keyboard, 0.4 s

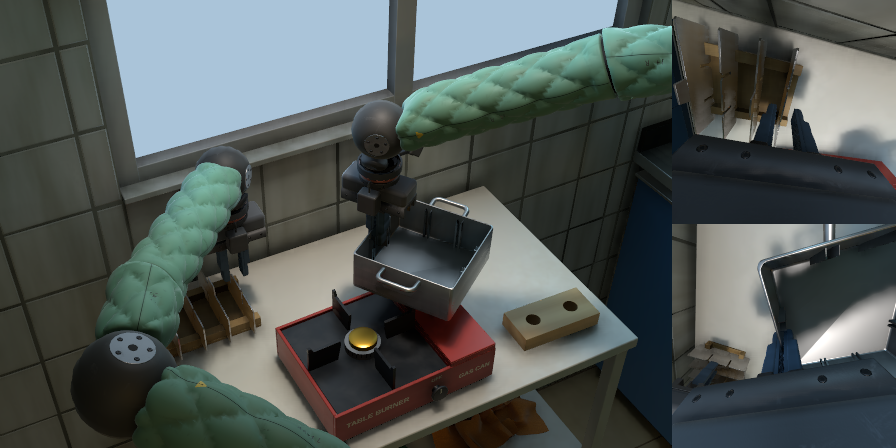R 55 984 1142, -1 100 0, 88 1 -48, 3. L -188 1076 1159, 0 100 1, 90 0 43, 22. Camera 1985, -1 64 77, 100 1 0

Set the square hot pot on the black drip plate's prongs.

R> a46 r4 s48 e23 x3 L> x1
